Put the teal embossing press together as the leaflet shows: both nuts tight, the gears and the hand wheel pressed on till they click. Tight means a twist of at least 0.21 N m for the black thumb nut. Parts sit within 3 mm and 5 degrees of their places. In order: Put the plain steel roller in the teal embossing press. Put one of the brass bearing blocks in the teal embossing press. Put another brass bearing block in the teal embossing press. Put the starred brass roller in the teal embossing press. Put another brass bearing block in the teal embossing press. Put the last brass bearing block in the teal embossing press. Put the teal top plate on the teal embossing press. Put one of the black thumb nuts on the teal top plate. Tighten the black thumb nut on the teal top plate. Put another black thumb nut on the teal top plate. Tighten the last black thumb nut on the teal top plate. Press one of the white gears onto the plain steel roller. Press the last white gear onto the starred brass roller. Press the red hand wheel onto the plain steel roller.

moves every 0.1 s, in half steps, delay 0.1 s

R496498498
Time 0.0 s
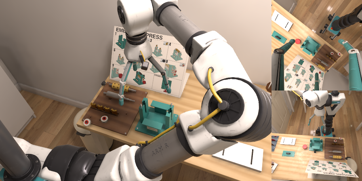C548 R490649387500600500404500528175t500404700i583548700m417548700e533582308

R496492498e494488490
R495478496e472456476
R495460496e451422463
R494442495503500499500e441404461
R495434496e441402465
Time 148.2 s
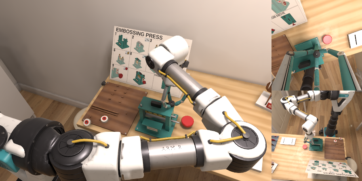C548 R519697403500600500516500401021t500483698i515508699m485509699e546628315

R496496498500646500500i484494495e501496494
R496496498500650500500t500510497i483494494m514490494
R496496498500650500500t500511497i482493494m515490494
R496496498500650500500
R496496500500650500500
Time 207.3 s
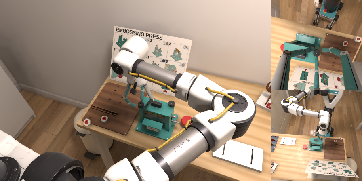C548 R486695404500600500412500547042t500472699i524514699m476514699e545622334

R498498499500350500500e501502498
R498498499500350500500
R496498498501350498500
R496498498501350498500t500504499i494496499m505497499
R496498498501350498500t500501500i498499500m501499500e500504500
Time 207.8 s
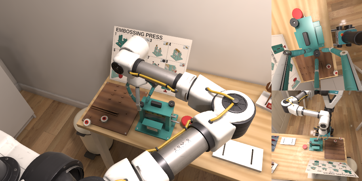C548 R486696404500600500419500441040t500473699i523513699m477513699e545623334

R497498501500350500500t500502500i497498500m502499500
R497498501500350500500t500507499i492495498m508496498e501496498
R498498499500350500500t500500501i499499500m501500500
R496502498500348500500t500504499i494497498m506496499
R496510498500348500500t500498501i505503501m497502502
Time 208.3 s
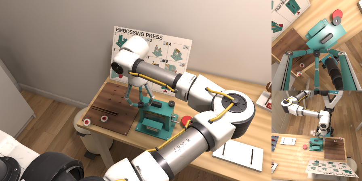C548 R486696404500600500518500402029t500477699i517510698m482510698e545623334

R496512498500376500500i504502501
R497508501500424500500i505502502m496503501
Rt500499500m498501500
hold
Ri499500500
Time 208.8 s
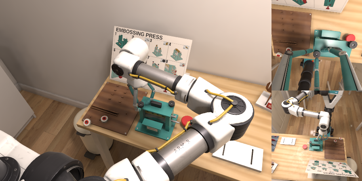C548 R486698404500600500568500426035t500476699i521512700m479512699e545625335

hold
Rt500502500i497498499m502499500
Rt500505500i495497499m504497500
Ri495497500
Rt500505500i496498500m504498500
Rt500504500i497498500m504498500
Rt500512496i485492494m515491494
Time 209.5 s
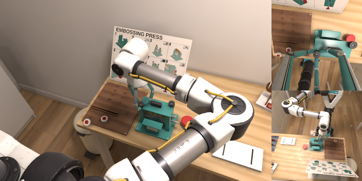C548 R486698404500600500567500426023t500482700i516509700m484509700e545625335

Rt500522491i472484487m528484487
Rt500524490i469482485m531482485
R497496496500508500500t500522492i472484487m529484487
R497496496501550498500t500521492i472485487e505494494
R497496496501596498500
R499496497500630500500t500524491i467485485m531480484
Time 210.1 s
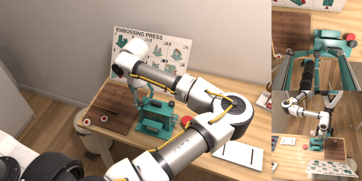C548 R486698404500600500555500417020t500484698i515506699m486510699e545625334

R498496499500644500500t500527489i463483482m534478482e502498496
R498496499502648501500t500530487i459482479m538475479
R496496498501650498500m538476479
R496496498500650500500t500528488i460482480m537475479e501498498
R496496498500650500500i460482479m538475478
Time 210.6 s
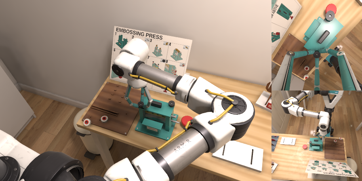C548 R486698404500600500453500412019t500485698i514507698m486510699e545625334

R496496498500650500500
R496496498500650500500t500529487i458482478m539474477e500498500
R496496500500650500500
R496496500500646500500
R496496500501624498500t500531486i456481476m541472475
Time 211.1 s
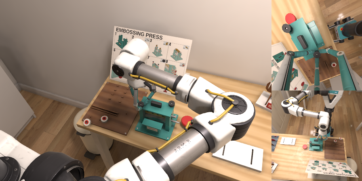C548 R486698404500600500400500503019t500485698i515507698m486509699e545625334

R496496500501602498500t500532486i454481475m542471474e501496498
R497494501500584500500t500533486
R497494501500578500500i453481474
R497496501500576500500
R497496501501576498500
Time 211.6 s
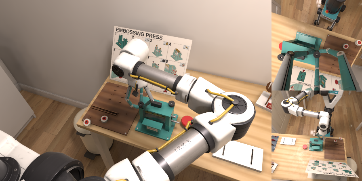C548 R486698404500600500427500569019t500485698i515507698m486510699e545624334

R497494501501576498500t500532486i454482475m541471474
R497494501500576500500e501496498
R497494501500576500500t500531486i453484475m539469475
R497494501500576500500i451486475
R497494501500576500500m538467475
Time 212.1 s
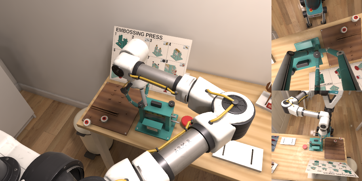C548 R486698404500600500475500597019t500485697i516504698m488511698e545624334

R497494501500574500500t500532486i449487474m538466474
R497494501500560500500m538464474
R497494501501544498500i448490473
R499496502501532498500i448491474m536462473e500496500
R498498499500492500500t501531486i448493474m535461474
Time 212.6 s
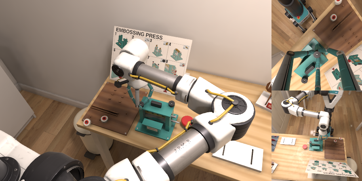C548 R486698404500600500519500598019t500485697i516503698m489513698e545624334

hold
Rt501531487i448494475m535460474
hold
hold
Rt501521493i464492485m528476485
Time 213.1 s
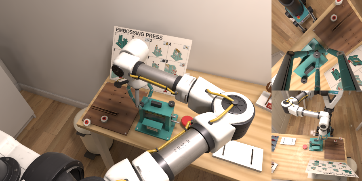C548 R486698404500600500513500599019t500485697i515505698m487512698e545624334

Rt500505499i491499498m506493498
Rt500499500i500501500m499500500
R498498499t500499500i501501500m498500500
Rt500499500i500501500m498500500
Rt500498500i500502500m498500500
Rt500492500i506506500m493502500
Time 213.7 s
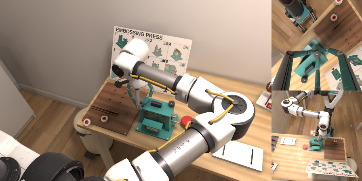C548 R486698404500600500513500599025t500483698i519505699m485513699e545624334

Rt500490501i507509500m492502500
Rt500493501i506508500m493501500
Rt500497501i502504500
hold
Ri499500500
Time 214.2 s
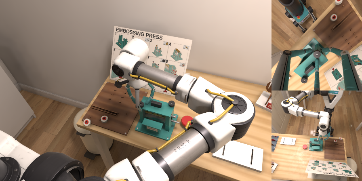C548 R486698404500600500514500599044t500471699i525514699m476515699e545624334

Rt500499500m499500500
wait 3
R496478498t500497500i503501500m497501500
R494458499
R481440502
R463440504498500499500
R430462511495498497500
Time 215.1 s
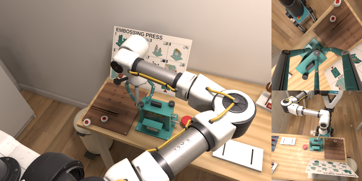C548 R485691404500600500514500599050t500469699i527515699m473515699e544620336

R397492516495498496500
R374528518494498495500
R364550520495498496500
R365568518495498497500
R370578518495498497500e410536577
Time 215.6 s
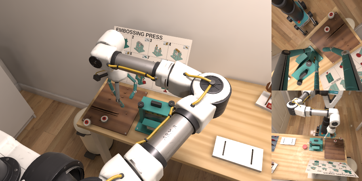C548 R462694408503600496512504599050t500468699i527515699m473516699e528622354

R381586517495496497500
R396592515495496496500
R422594510
R448586506498498499500
R474570503
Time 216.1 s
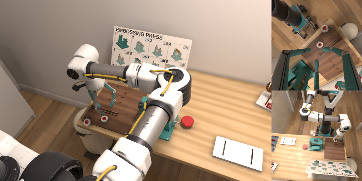C548 R440713411506599491510508599050t500468699i527515699m473516699e511632366

R489552499500500500500
R496530498
hold
hold
hold
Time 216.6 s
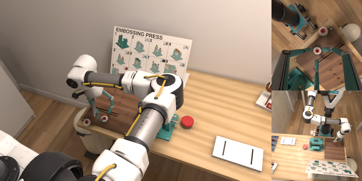C548 R438722411505599491510508599050t500468699i527515699m473516699e509637367

R498510499
R498522499
R498534499
R498536499
R498534499
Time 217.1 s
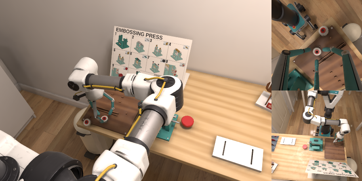C548 R438727411505599491510508599050t500468699i527515699m473516699e509640366

R498528499
hold
R496508498
hold
hold
Ri501501501
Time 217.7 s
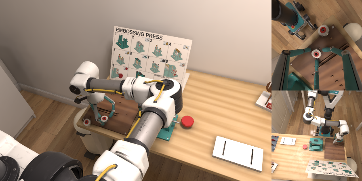C548 R438731412505600492510508599049t500468699i526515699m473516699e509642366

hold
Rt500505500i497498501m504498500
Rt500511500i492496501m509495500
Rt500512500i491495501m510495500
Rt500504499i494497499m505497499
Rt500519494i476486491m524486491
Rt500534485i457475478m542475478
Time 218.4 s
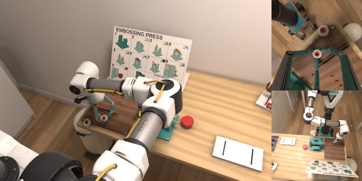C548 R438731411505600491510508599029t500480698i519511698m482510699e509642366

Rt500543480i449470470m551471469
Rt500540481m550471470
Rt500538483
hold
Rt500539482i449469469m551469469
hold
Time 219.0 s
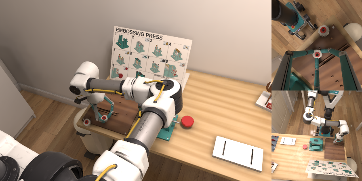C548 R438731411505599491510508599027t500482697i518511698m483511698e509642366

R498496499
R498480499e501482503
R500458500500498500500t500536485i451471472m548471472
R503422499502494501500t500528489i460476479m539476479
R508392497500490504500t500526491i462477482m537477482
R523370493503486508500i463477482
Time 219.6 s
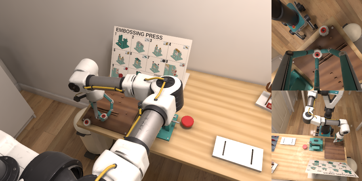C548 R439722411505600492508508599027t500482697i518512698m482511698e511635366

R541364488503484512500t500527490m538477481
R566368483506482516500t500529489i460476480m540477479
R586380477507482519500t500531488i459475479m542476478e603450423
R609400472509482522500t500534486i454473475m546473474e617466398
R623420470512484526500t500538483i450470470m550471470e623486377
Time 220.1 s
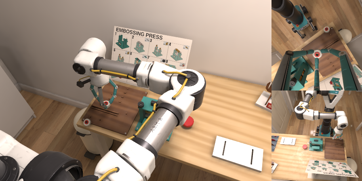C548 R451695409495600497495503600027t500482697i518511698m483511698e530624352

R635442467513484528500e621504358
R641458465514484531500t500537484i451471471m549471471
R646472463516484532500m549471470
R649484462519484534500
R649494462521486534500
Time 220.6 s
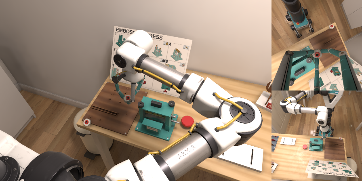C548 R480684402472596506484489598027t500482697i518511698m483511698e553627319

R650502463524486538500
R650510463526486539500
R652516464529488542500e519526361
R650524463530488543500
R649534462532490544500
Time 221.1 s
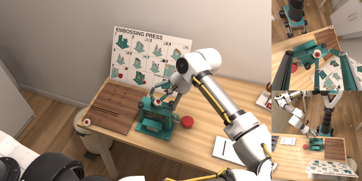C548 R511685394444581519481466592027t500482697i518512698m483511698e560634287

R641552463534490545500
R629570466536492546500i451470471m550471470
R599594474538494547500
R566616483538496547500e483584541
R531630490538496547500e473598567
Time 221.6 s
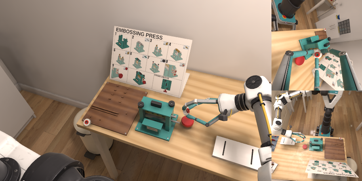C548 R537698388420550532493438578027t500482697i518511698m483511698e558646283

R505628498537498544500
R485610504532500540500e451614585
R470586508527502533500e447602574
R460552510517500521500e457576548
R459524512508500511500e473550520
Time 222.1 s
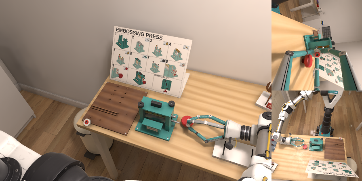C548 R537720389409515539514422561027t500482697i518511698m483511698e549668297

R472504509e486526507
hold
hold
hold
R494498499t500536485i451469471m550472470
R492500498502502501500
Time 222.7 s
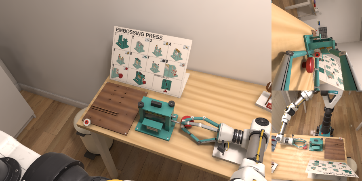C548 R533721390409511539516421559027t500482697i518511698m483511698e548671297

R487500498501504503500
R487500500501504503500t500533487i454472474m546473473
R485498504502504501500t500525491i462477481m538478481
R484496506t500524492i464478482m536479482e492514498
R484496506e490516498
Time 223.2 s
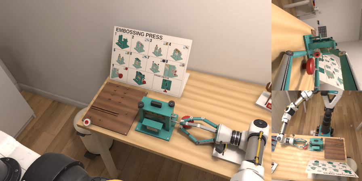C548 R531722391409510541518421558027t500482697i519511698m483511698e547672294

R485496504i463478482
R482498505t500527490i461477480m539478480
R483498503t500525491i463479482m536479482
R485498504
R482498505t500529489i459476478m541476478
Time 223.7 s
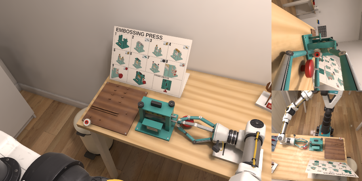C548 R528722392410510542518420558027t500481698i519511698m483511698e546674293

R482498505t500533487i454473475m545474474
R482498505t500536485i450471471m549472470
R485498504
R485498504
R482498505m548472471
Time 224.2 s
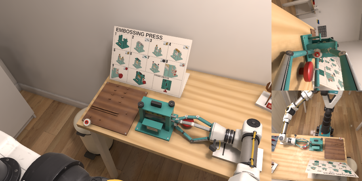C548 R526722393410510542518420558027t500482698i519511698m483511698e546674292

R480498506
R476498509
R496498498
hold
hold
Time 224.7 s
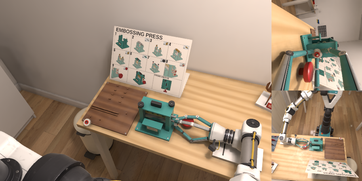C548 R526722393410509542519420558027t500482698i519510698m483511698e546675292

hold
hold
hold
R490498502t500537484i449472470m549471470
R488498503
R485498504
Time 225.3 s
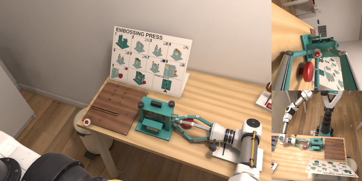C548 R526722393410510542518420558027t500482698i519511698m483510698e546675292

R480498506
R477498507t500538484i448471469m550470470
R474498508
R471498510m551470469
R496498500
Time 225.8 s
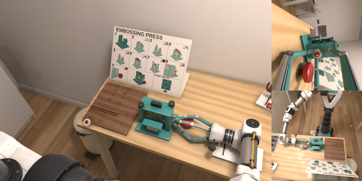C548 R525721394410509542519420558026t500481698i518511697m483510698e546675292

Rt500541481i450470471m550471470
hold
hold
Rt500540481i449470469
hold
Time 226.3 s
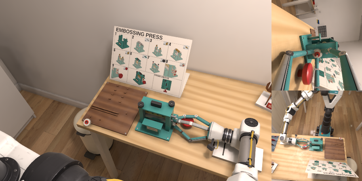C548 R524721394410510542518420558026t500482697i518511698m483511698e546675292

R498498499i448469468m551469469
R496498500t500540481i446469467m552468468
R491498500t500541481m552468467
R488498503
R485498504i447468467
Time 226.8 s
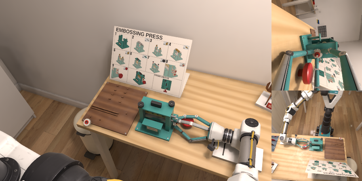C548 R524721394410510542518420558026t500483697i518512698m482510698e546675292

R484498506t500540481
R485498504
R485498504
R488498503
hold
